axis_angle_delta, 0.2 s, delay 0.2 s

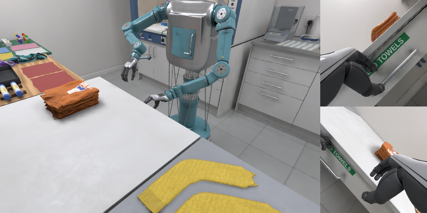R 504 -122 868, 21 5 -98, 96 20 21, 44, tips 15 17 124, 21 76 125, 4 77 125. L 537 96 745, 62 -16 -77, -74 19 -64, 42, tips 15 -21 124, 21 -73 125, 3 -84 128. Base. Camera 1119 824 1364, -58 -61 -54, -73 69 0

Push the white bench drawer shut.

right position: 0.0 0.0 0.0; gripper: 4.4; thumb: 0.0 0.0 0.0; index: 0.0 0.0 0.0; middle: 0.0 -0.1 0.0
left position: -0.1 0.3 0.9; rotation: -0.06 0.01 1.00 0.5; gripper: 4.3; thumb: 0.0 0.0 0.0; index: 0.0 0.0 0.0; middle: -0.1 -0.3 -0.2
base: 0.0 0.0 0.0
